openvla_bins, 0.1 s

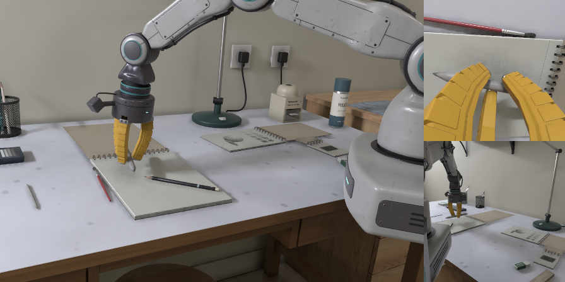R -190 37 1002, -18 93 33, -73 -35 58, 20. Camera 400, 7 -95 -31

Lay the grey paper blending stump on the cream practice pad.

131 123 129 130 128 134 41
